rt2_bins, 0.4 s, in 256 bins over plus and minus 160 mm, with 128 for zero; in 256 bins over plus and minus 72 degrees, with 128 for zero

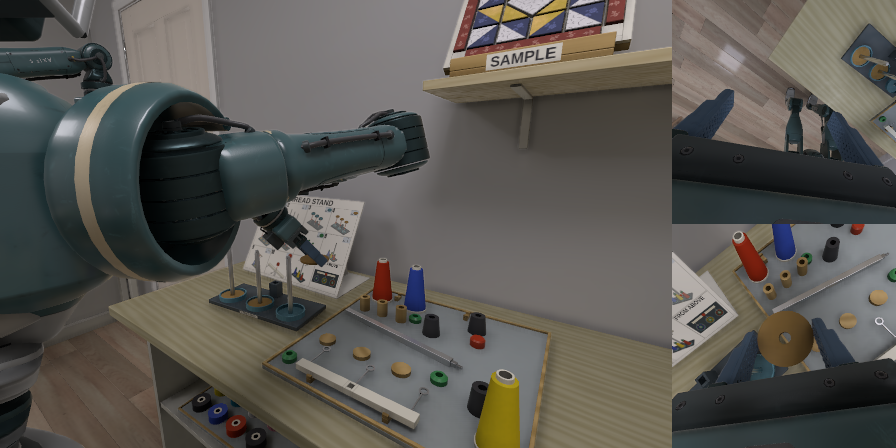R 438 -244 994, 42 -52 -74, -78 -62 -1, 63. L 494 308 1231, 0 0 -100, 0 -100 0, 110. Base. Camera -224 -430 1217, 96 20 -22, 20 -98 -1

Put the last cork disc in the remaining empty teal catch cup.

0 125 183 130 128 128 146 110 128 128 128 128 128 128 0 128 128 128
